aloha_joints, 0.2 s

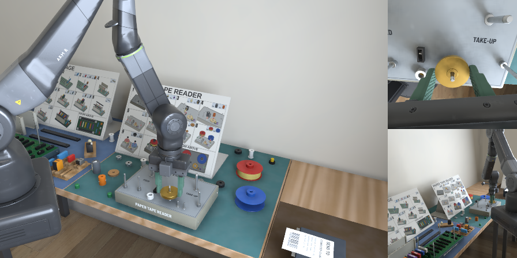R joints 1 52 103 1 25 -49, 473 -71 822, 0 0 -100, 74 -67 0, 54. Torso joints 510. Base. Camera 169 -768 1389, 43 79 -43, 89 -46 4
[0.016, 0.908, 1.803, 0.009, 0.428, -0.859, 0.49, 0.510, 0.000, 0.000, 0.000]

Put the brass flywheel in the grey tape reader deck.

[0.016, 0.919, 1.802, 0.009, 0.419, -0.859, 0.40, 0.510, 0.000, 0.000, 0.000]
